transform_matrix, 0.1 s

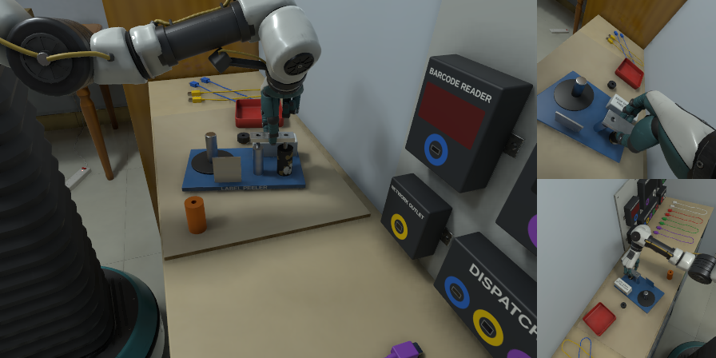R 583 -307 117, 0 0 -100, 37 93 0, 23, tips 15 27 124, 24 65 126, 6 65 125, -10 40 59, -21 40 54. Base. Camera 311 -850 443, 36 73 -59, 90 -43 1
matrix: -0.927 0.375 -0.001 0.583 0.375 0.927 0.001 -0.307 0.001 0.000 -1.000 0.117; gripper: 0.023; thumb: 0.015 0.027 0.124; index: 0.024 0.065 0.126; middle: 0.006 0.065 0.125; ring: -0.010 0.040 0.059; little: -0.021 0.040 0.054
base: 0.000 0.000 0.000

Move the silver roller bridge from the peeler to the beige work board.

matrix: -0.927 0.374 -0.002 0.575 0.374 0.927 0.001 -0.316 0.002 0.000 -1.000 0.133; gripper: 0.009; thumb: 0.016 0.042 0.121; index: 0.023 0.056 0.123; middle: 0.006 0.060 0.123; ring: -0.010 0.041 0.057; little: -0.021 0.041 0.052
